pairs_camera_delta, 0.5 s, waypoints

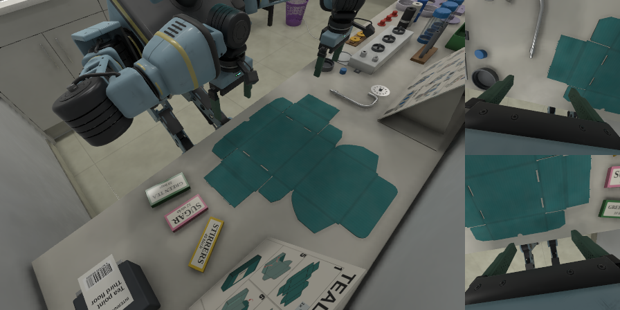R 2 -144 632, 5 58 81, -69 60 -39, 110. L 329 -315 783, 5 58 81, -69 61 -40, 110. Base. Camera 595, -5 -58 -81

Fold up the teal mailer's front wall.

R: position x=-1 y=+0 z=+0 rotation rx=+0.0 ry=+0.1 rz=-0.1 | L: position x=-1 y=+0 z=-1 rotation rx=+0.0 ry=+0.1 rz=-0.1 | base forward=+13 left=+26 turn_left=-1.7
